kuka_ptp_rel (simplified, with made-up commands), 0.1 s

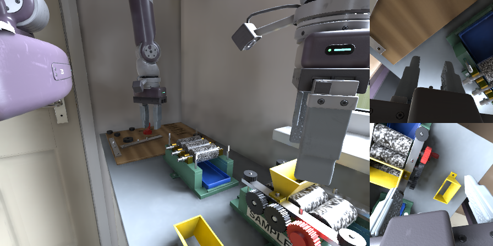R joints 19 25 25 105 1 26 35, 401 -303 211, 0 0 -100, -81 -58 0, 94. L joints -7 28 38 108 3 6 45, 353 153 126, -1 0 -100, 66 -75 0, 34. Torso joints 881. Base. Camera 177 -414 304, 45 85 -28, 88 -47 0

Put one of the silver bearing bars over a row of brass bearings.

L: PTP_REL {A1 2.68, A2 -0.79, A3 0.83, A4 1.16, A5 -2.23, A6 -1.14, A7 -4.47}
